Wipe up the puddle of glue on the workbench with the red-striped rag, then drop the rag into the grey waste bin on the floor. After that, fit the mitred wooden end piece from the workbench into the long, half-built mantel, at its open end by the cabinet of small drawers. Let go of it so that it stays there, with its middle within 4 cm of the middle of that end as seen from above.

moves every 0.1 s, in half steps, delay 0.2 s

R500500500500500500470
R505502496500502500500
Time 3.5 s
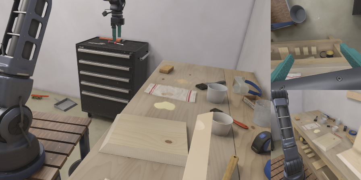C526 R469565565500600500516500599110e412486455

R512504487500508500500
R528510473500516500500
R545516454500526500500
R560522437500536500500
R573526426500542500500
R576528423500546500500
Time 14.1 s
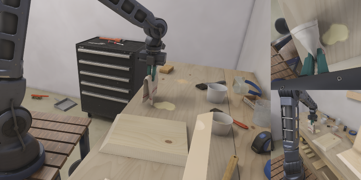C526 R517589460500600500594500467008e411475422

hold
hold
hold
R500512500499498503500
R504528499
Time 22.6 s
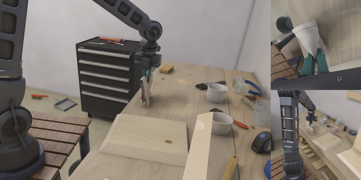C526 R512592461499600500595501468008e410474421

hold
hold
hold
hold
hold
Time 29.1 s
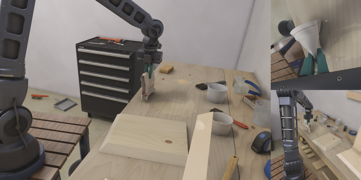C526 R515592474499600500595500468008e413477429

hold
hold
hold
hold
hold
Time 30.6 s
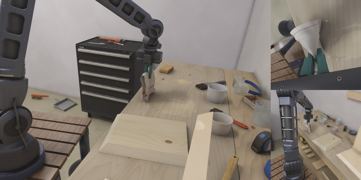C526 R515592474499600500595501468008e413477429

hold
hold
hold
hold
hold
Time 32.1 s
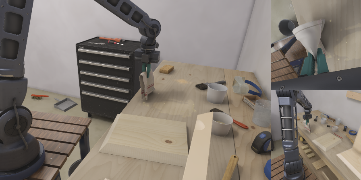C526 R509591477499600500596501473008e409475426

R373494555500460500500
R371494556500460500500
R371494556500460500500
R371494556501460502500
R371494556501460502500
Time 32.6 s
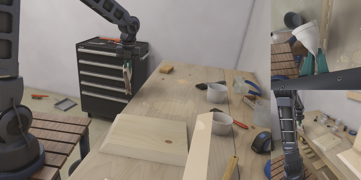C526 R484590488500600500600500501008e399472416

R371494556501460502500
R371494556500458500500
R371492556500458500500
R371494556501460502500
R371494556501460502500
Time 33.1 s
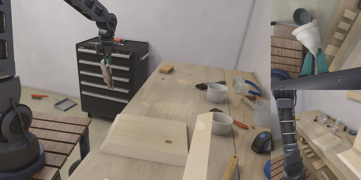C526 R457589499500600499595500530006e392470410

R371500556501460502500
R373508555501458502500
R379530553501456502500
R389554547501456502500
R410584539500458500500
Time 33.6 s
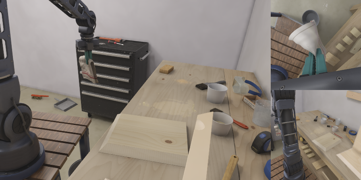C526 R430589511500600500582500557004e389470410

R434606529500462500500e498510575
R459626517500466500500
R477634508501472502500
R492640503501474502500
R498638501503478501500
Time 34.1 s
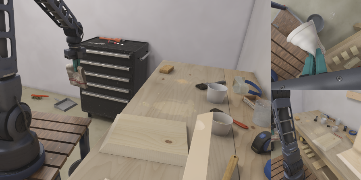C526 R414609518500600499563501578004e389473425

R499640498502478499500
R499638498502478499500
R499632498500478500500
R500620500500480500500
R498594501500486500500
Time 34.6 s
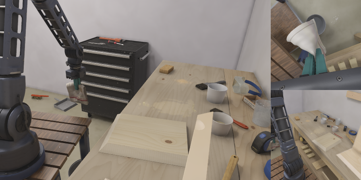C526 R414638518500600500549500587004e394480448

R500564500500490500500
R500534500
hold
hold
hold
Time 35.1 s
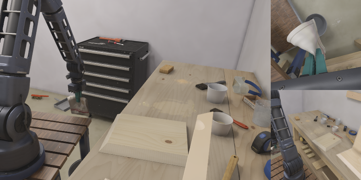C526 R414655517500600499541501591004e398486460

hold
hold
hold
R500498500500500500540
R500500500500500500540
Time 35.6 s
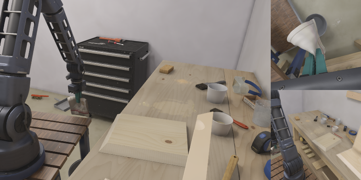C526 R413655518500600499541501591004e398486460

R500500500500500500540
R500500500500500500540
R500498500500500500534
hold
hold
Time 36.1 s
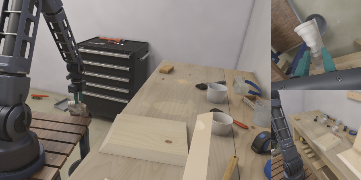C526 R413655518500600499541501591044e397486460

R500500500
hold
hold
hold
hold
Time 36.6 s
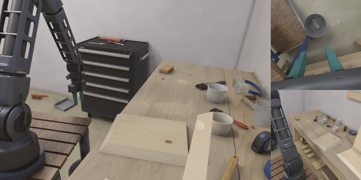C526 R413655518500600499541501591044e398486460

R500500500500500500540
R501492497500502500540
R504478494500506500539
R510450486500516500500
R513422478500526500500
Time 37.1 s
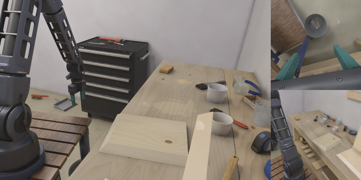C526 R414654517500600499541501591101e397485459

R519396470500536500500
R522380466500542500500
R523372464500544500500
R523370464500544500500
R526370461500544500500
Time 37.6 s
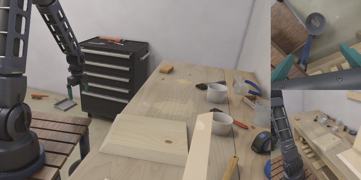C526 R417636512499600500560500580110e393476438

R527372458498544501500
R535378449498546501500
R540384441498546501500
R549398424498546501500
R556414414498544501500
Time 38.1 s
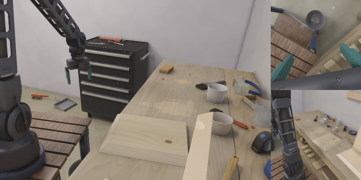C526 R423609503499600500583501557110e389470410

R562434401498540501500
R568452394498536501500e487502400
R571472386499532503500
R573488386499528503500
R572498384501526502500
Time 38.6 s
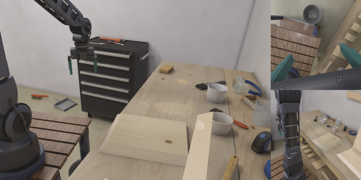C526 R435593484498600500596502529110e386470388

R572502384501524502500
R574504381499524503500
R574506383499524503500e485506465
R574506383498524501500e488504473
R572506384498524501500e490504478
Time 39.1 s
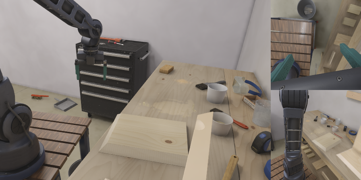C526 R451593460496600501599504511110e382471377

R572506384498524501500e491502488
R574506383499524503500e495500498
R574504383499522503500
R574504383499522503500
R574504383499524503500
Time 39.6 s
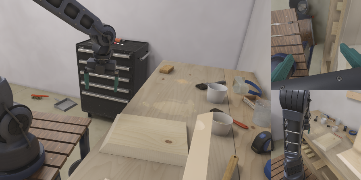C526 R466594435494600502600506493110e381471374

R574506383498524501500
R576506383498524501500
R575506385498524501500
R577504384499524503500
R574506383499524503500
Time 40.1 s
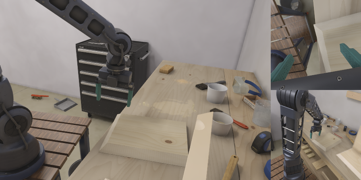C526 R482595411493600503597508476110e385470382

R574506383499524503500
R574506383499524503500
R573506386499522503500e602512599
R572508388498522501500e613520599
R559524410498518501500
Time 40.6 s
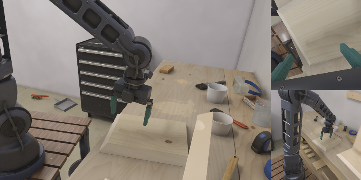C526 R498596387491600504591510460110e401470400

R540546436500514500500
R522556466
R507554485
R503536497
R500518500
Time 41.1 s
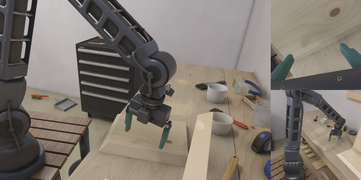C526 R508604371491599505586511450110e421476414

hold
hold
R498512501497500499500
R496522500497500497500
R496532500
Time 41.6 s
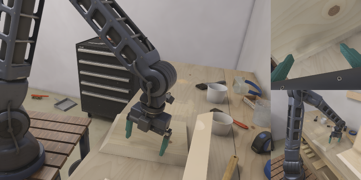C526 R508607371491599505586510450110e422476415

R497534499
R498534501
R499530503501498502500
R503522509501490502500
R506522517499478498500
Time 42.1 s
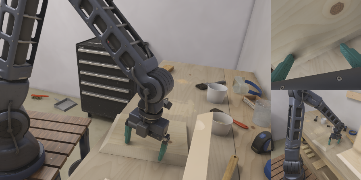C526 R507613371492600504586509450110e426478417

R511520530499466496500
R514520538499454496500
R514520544499448498500
R515520548499444498500
R516520550499444498500
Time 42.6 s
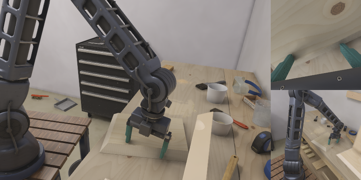C526 R509613375490599504593511464110e426478417

R517520551499442498500
R517520551499442498500
R517520551501442497500
R516522554501442497500
R516522554501442497500
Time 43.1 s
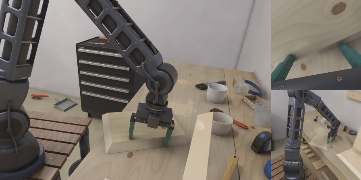C526 R512613385489599500599511497110e425478418

R514522557501442497500
R515522558501442497500
R515522558501442497500e506506517
R515522558501442497500
R513522559502442499500
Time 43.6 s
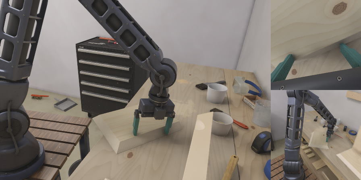C526 R515613396490599497594511532110e425478419

R513522559504442499500
R511522558504442499500
R508522557504444499500
R508522557504444499500
R507522555504442499500
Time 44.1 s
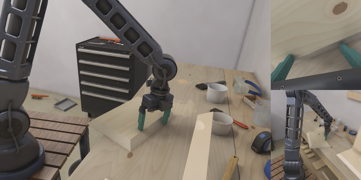C526 R518613407491599494578511562110e425478421

R508522550504442499500
R505522549504442499500
R504522545504442499500
R502522546506442500500
R501522544506442500500
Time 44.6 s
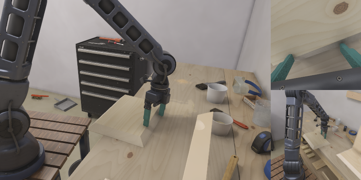C526 R519613416494599491552511585110e424478422

R499522545506442500500
R495522544506442498500
R491522544506442498500
R488522543506442500500
R485522542506442500500
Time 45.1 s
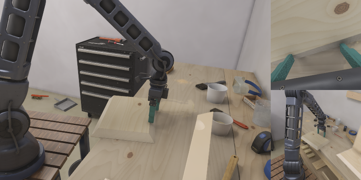C526 R519613424496599489520511597110e423477422

R483522540507444502500
R478522540507444502500
R478522538507444502500
R476520534507448502500
R480514522502460499500
